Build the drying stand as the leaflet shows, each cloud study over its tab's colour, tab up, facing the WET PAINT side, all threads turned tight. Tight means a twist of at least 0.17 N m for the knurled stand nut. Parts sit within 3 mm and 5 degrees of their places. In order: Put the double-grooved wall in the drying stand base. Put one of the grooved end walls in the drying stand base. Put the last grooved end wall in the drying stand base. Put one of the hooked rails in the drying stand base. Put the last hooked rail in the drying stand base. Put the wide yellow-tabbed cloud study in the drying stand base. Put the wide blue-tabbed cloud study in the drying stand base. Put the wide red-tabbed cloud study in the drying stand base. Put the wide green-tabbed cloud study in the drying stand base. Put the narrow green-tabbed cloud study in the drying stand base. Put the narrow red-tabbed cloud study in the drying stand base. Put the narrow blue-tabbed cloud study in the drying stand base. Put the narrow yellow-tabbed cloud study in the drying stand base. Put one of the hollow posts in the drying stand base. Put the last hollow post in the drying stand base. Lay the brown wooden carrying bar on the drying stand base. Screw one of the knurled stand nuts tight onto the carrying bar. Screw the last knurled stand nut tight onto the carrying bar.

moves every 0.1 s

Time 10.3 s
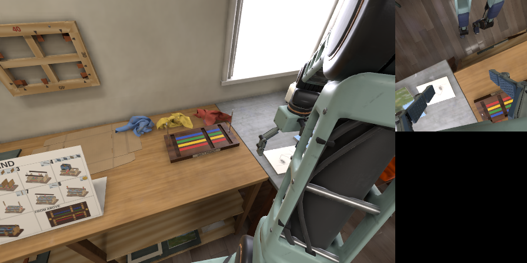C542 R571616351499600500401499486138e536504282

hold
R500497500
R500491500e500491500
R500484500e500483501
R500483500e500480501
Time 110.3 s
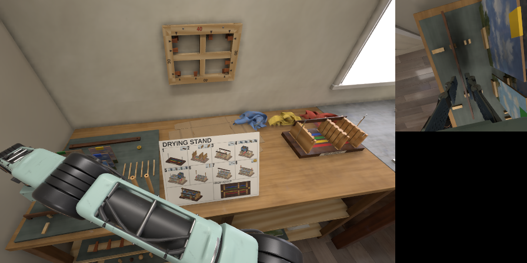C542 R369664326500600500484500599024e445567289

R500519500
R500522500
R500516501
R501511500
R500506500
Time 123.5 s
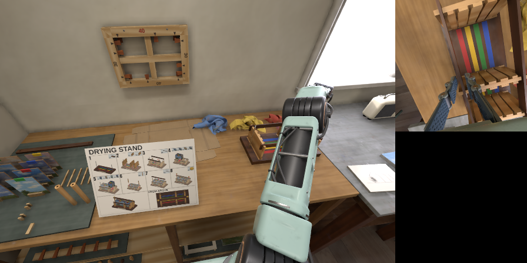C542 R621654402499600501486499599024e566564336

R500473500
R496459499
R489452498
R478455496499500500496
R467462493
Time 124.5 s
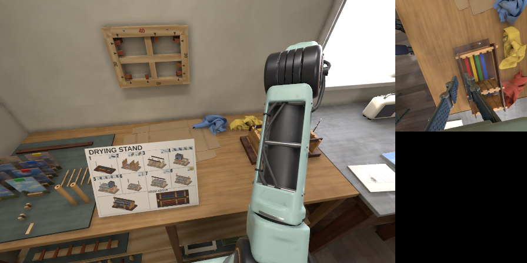C542 R591621397499600501486499599020e542532326

R450488490
R449490490
R448491490500499501500
R447492490
R448493490
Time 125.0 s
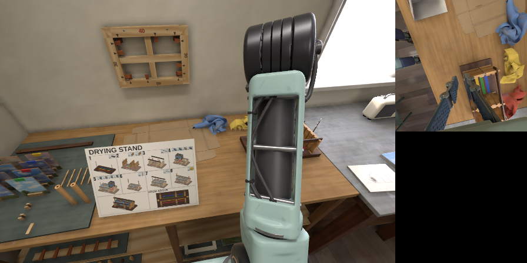C542 R566616392499600501486499599020e527520315

R448494490499500500500
R447494489
R447495489
R448495490
R449494491
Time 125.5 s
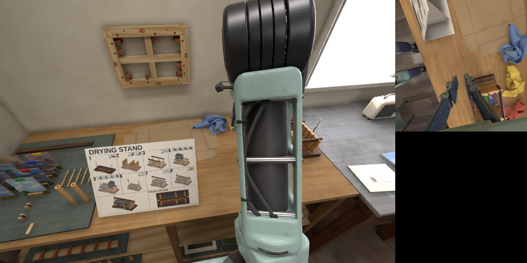C542 R534613385500600501486499599020e517513304

R448494490
R447495489
R447495489
R447495490500499500500
R447495490
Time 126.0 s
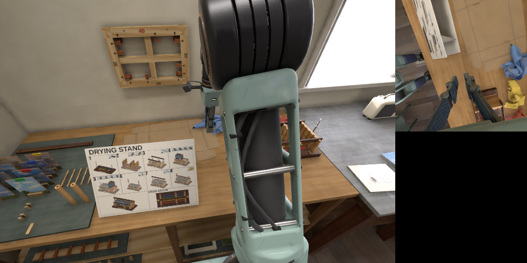C542 R506610380500600500485500599020e510511296

R451495490
R457495492
R470496494
R486499497
hold
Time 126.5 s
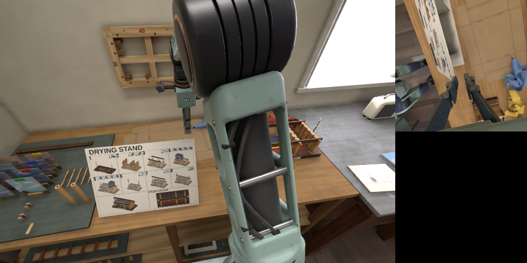C542 R487608376500600500485500599020e505511294

hold
R500500500
B500501500
B500503500
B500506500
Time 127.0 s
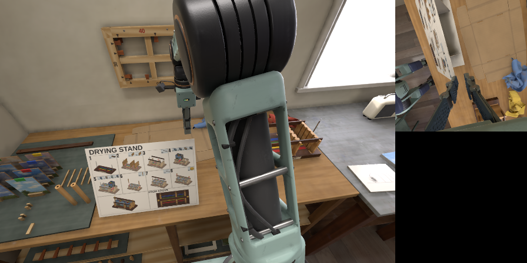C542 R487608376500600500485500599020e505511294

B500509500
B500512500
B500515500
B500518500
B500520500
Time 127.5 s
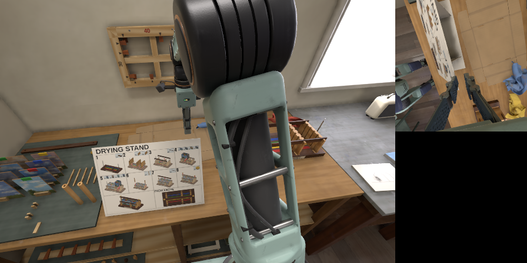C542 R487608376500600500485500599020e505511294

B500523500
B500525500
B500527499
B500530499
B500532500
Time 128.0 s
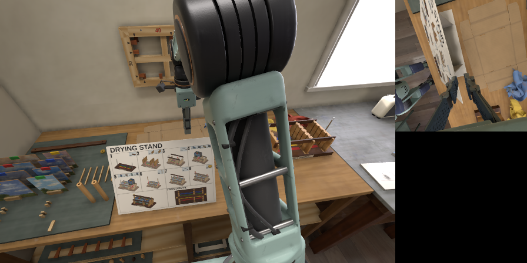C542 R487608376500600500485500599020e503511294

B500534500
B500535500
B500536500
B500538500
B500539500
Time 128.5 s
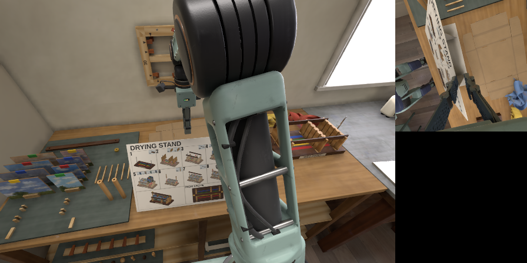C542 R487608376500600500485500599020e505511294

B500540499
B500539499
B500540500
B500540500
B500540500
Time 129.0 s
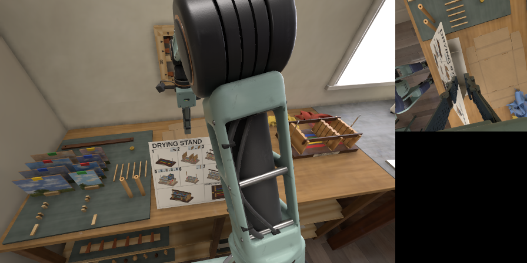C542 R487608376500600500485500599020e505511294

B500539500
B500538500
B500537499
B500536499
B500535500
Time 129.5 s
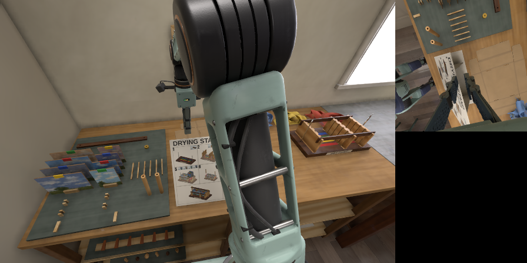C542 R487608376500600500485500599020e505511294

B500533500
B500531500
B500529500
B500526500
B500524500
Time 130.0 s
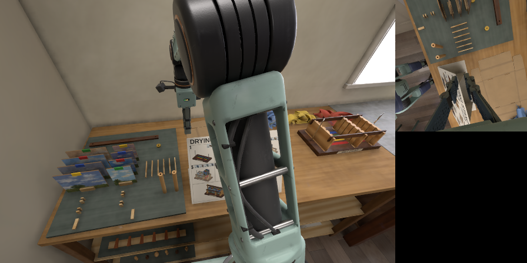C542 R487608376500600500485500599020e505511294

B500522500
B500519500
B500516499
B500514499
B500511500
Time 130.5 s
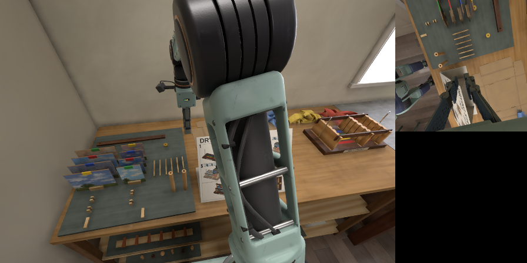C542 R487608376500600500485500599020e505511294

B500508501
B500505500
hold
hold
R498501499
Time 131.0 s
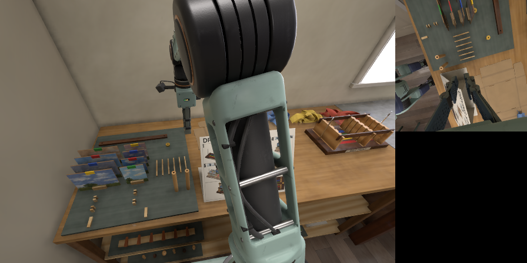C542 R487608376500600500485500599020e505511294

R483505496
R467510493
R455515491
R451516490
R449516489
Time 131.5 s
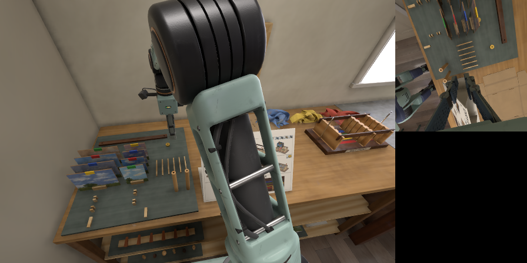C542 R473612373500600500485500599020e498513295

R449516489
R449517489
R450516490500499501500
R450516490
R449516489
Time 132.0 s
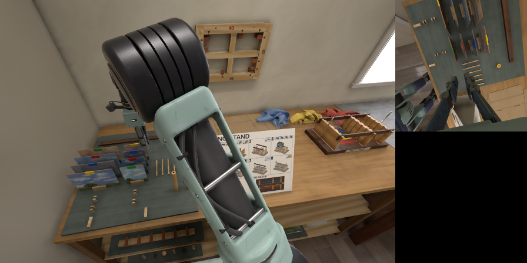C542 R442622366500600500484500599020e485520297

R450516489
R450516489
R450516489
R449516489
R450517489
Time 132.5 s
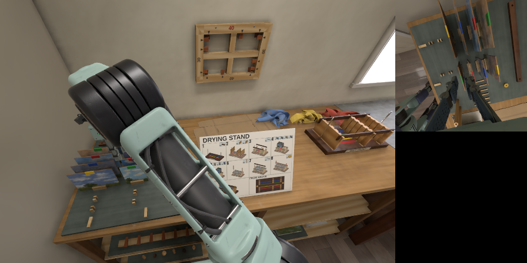C542 R415631360500600500484501599020e470533299

R450517489
R450516489500499501500
R451516490
R455515490
R463512492
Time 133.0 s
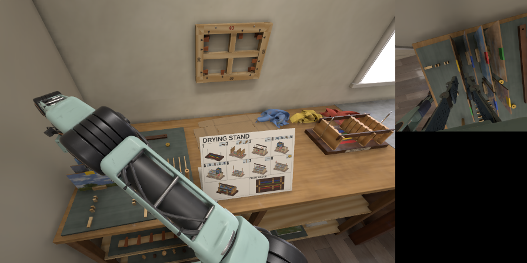C542 R389640355501600499483501599020e456553301

R479506496
hold
R500499501
hold
hold
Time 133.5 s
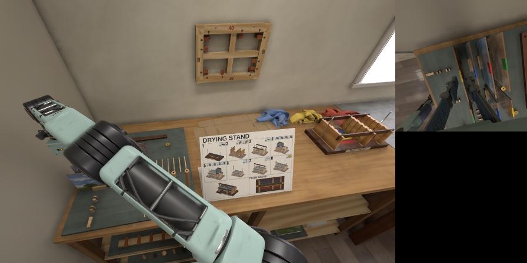C542 R384641354500600499483501599020e454559302

R500509500
R500518500
R500520500
R500514500
R500508500
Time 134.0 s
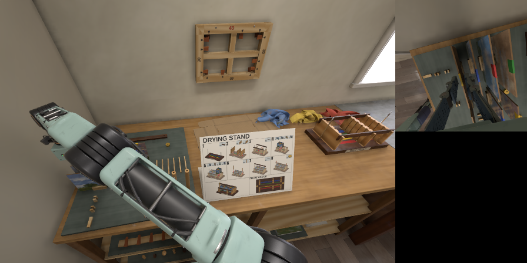C542 R384648354500600499483501599020e453561302

R500505500
R500503500
hold
hold
R500500500500500500480
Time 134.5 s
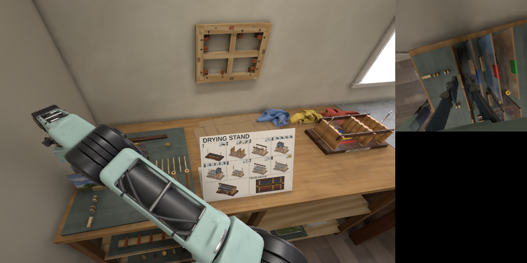C542 R384650354500600499483501599020e453562302

hold
hold
hold
hold
hold
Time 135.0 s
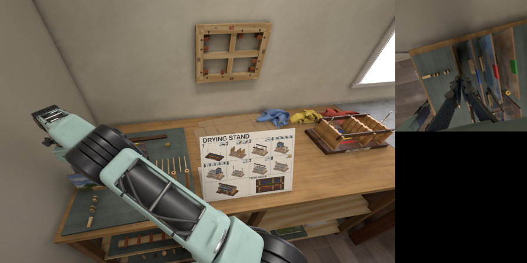C542 R384650354500600499483501599003e453562302

R500496500
R500481500
R500463500
R500450500
R501445501
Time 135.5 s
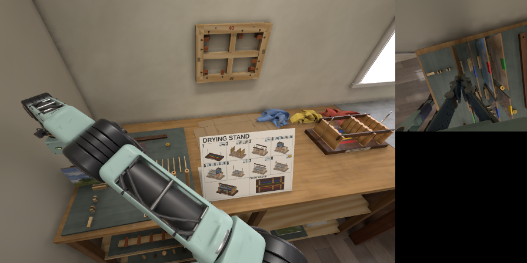C542 R384636354499600499483500599003e454558302

R506445501
R512445502
R520449507
R526454514
R533464522
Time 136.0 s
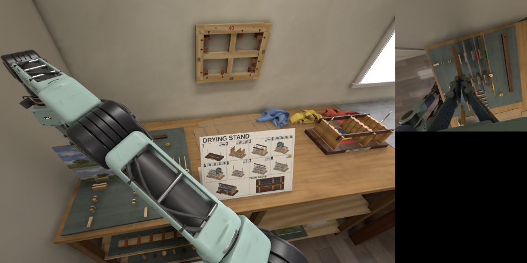C542 R392608357499600500483500599003e461548303

R538473527
R544483528500501499500
R548491527
R550497525
R551501523
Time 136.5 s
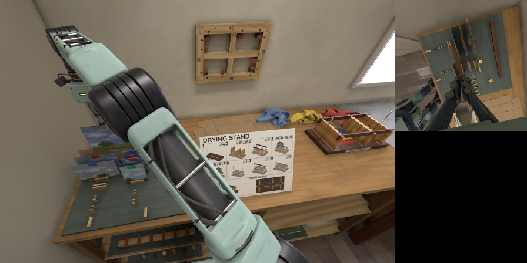C542 R415599371500600499484501599003e473535306

R552504523
R552505521500500498500
R552505520
R552505519
R553505517
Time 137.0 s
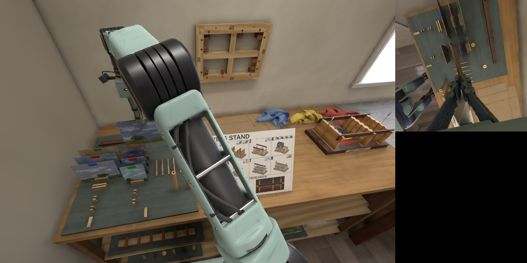C542 R441602381501600499484501599003e486526306

R555505516501501499500
R554505515
R555505514500500499500
R555505513
R554505512500500499500
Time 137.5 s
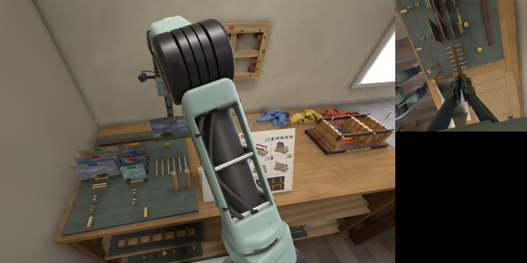C542 R473605390501600500484500599003e497521307

R555505509
R554505508
R549504507500500499500
R540504505
R523502503
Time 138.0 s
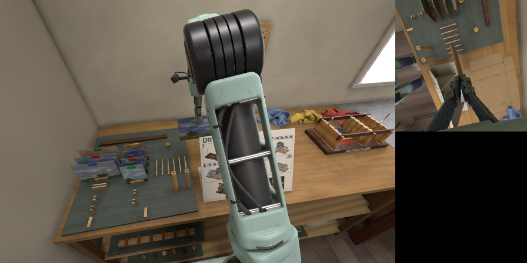C542 R500608394502600500484500599003e506519309

R507500501
hold
hold
hold
B500499500
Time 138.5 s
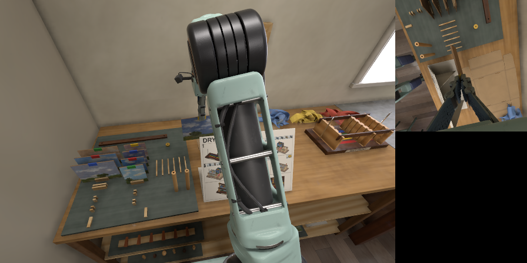C542 R502608395503600500484500599003e507519309

B500496500
B500493500
R501500500 B500490500
B500487500
B500485500
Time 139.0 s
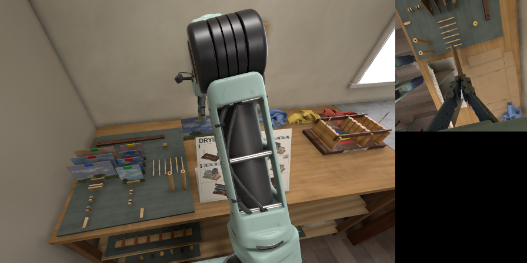C542 R502608395503600500484500599003e506519309

B500482500
B500479500
B500477500
B500475500
B500473500
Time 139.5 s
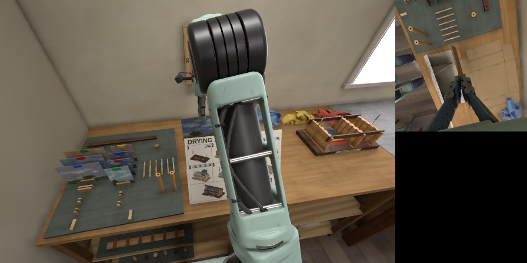C542 R502608395503600500484500599003e506519309

B500470500
B500468500
B500467501
B500465501
B500464500
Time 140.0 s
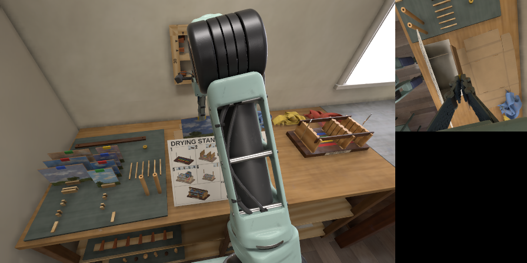C542 R502608395503600500484500599003e505519309

B500463500
B500462500
B500461500
B500461500
B500460500
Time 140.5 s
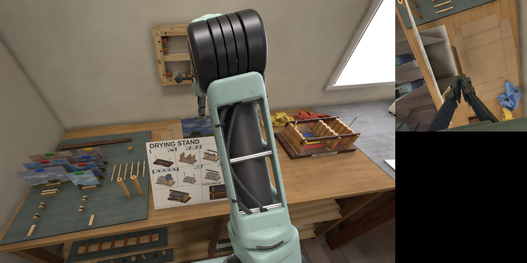C542 R502608395503600500484500599003e507519309

B500460500
B500460500
B500460501
B501460501
B501462500
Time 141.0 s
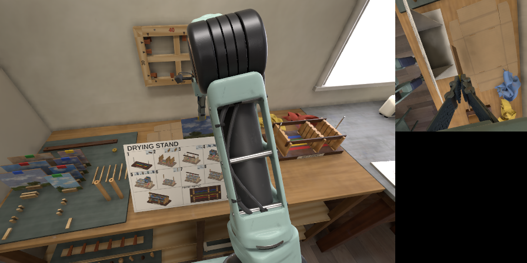C542 R502608395503600500484500599003e505519309

B500463500
B499464500
B500465500
B500466500
B500468500
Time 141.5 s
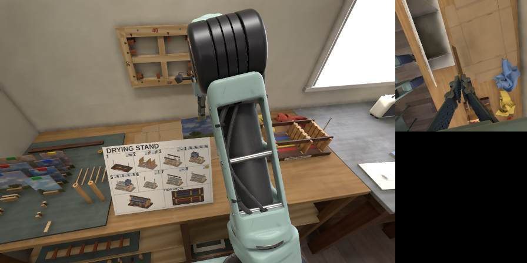C542 R502608395503600500484500599003e505519309

B500469500
B500472500
B500474500
B500476500
B500479501
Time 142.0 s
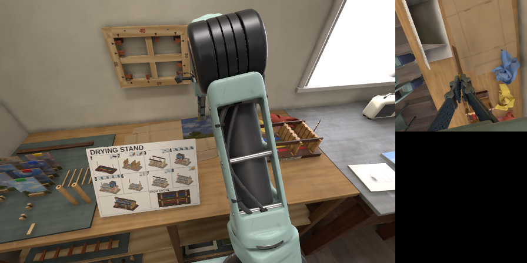C542 R502608395503600500484500599003e506519309

B500481501
B500484500
B500487500
B500489500
B500492500
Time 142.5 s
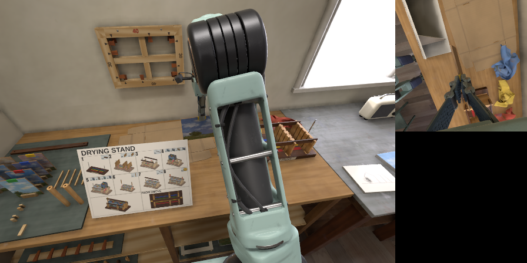C542 R502608395503600500484500599003e506519309

B500495500
hold
hold
hold
hold
hold
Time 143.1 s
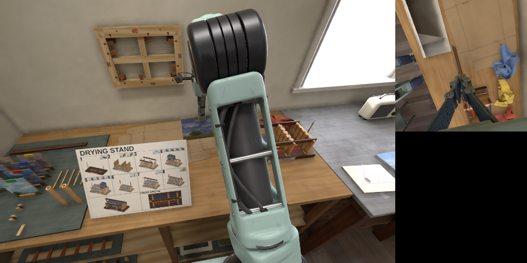C542 R502608395503600500484500599003e507519309

R517501499
R535503497
R547504497
R550504499
R552505501500501499500
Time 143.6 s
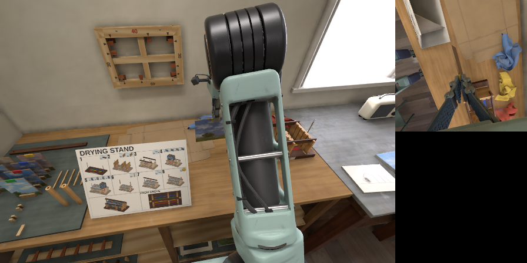C542 R520610394502600500484500599003e513517309

R553505503
R551505505
R551505506500500499500
R551505508
R551505510501500499500
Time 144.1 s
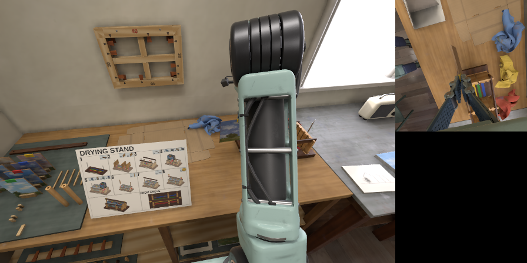C542 R548613397503600500485501599003e523520315

R551505513
R550505514
R549505516500501499500
R548505518
R547505520501500498500
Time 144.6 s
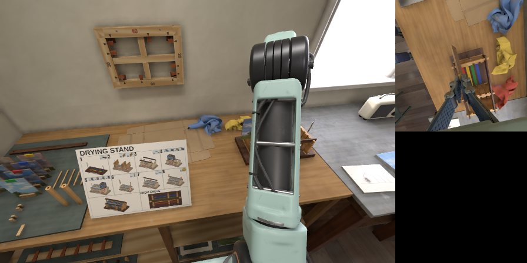C542 R572615404504600500486500599003e536531326

R546505521
R540505519
R532504517
R519501510
R506500504
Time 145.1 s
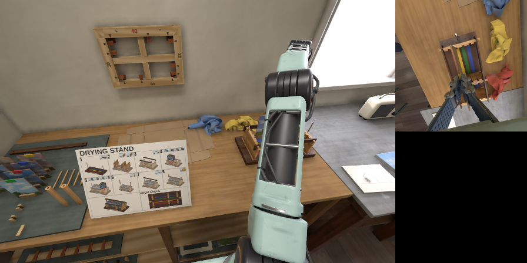C542 R594618414505600501486500599003e549547335

hold
hold
R500504499500501500500
R499508499
R499509500
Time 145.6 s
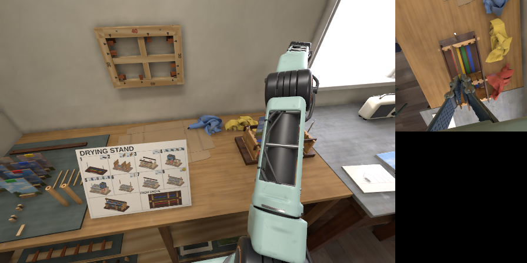C542 R594619414505600501486500599003e549547335

R499507500
R497505500
R495503499
R496504499
R500507500500500501500
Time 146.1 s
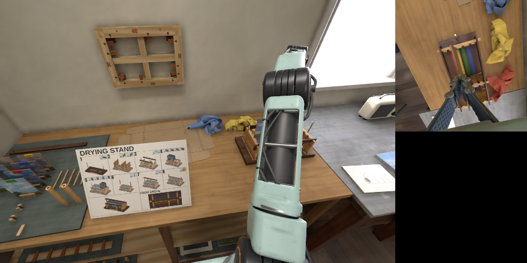C542 R592622414505600501486499599003e548546335

R503509500500500502500
R505510501500500503500
R505513501500500504500
R506520501500500504500
R504528501
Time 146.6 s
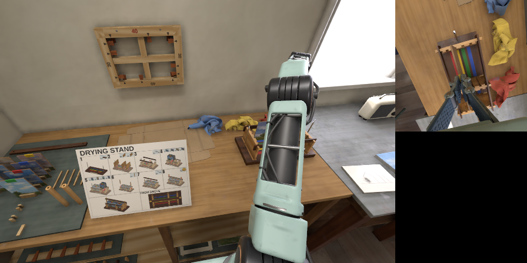C542 R594630414500600501486499599003e552551337

R501531500
R500531500
R500528500
R500521500
R500512500500500500500
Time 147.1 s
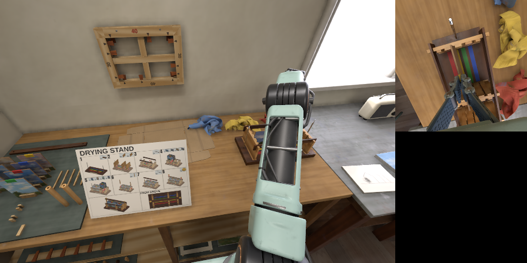C542 R595645414499600501486499599003e553556338

hold
hold
R500500500
hold
R500500500500500500514
hold
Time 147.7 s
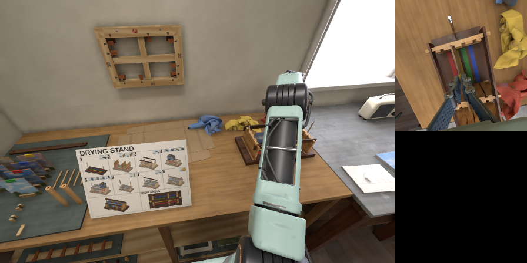C542 R595646414499600501486499599009e553556339

hold
hold
R500498500
R500483500
R499467500
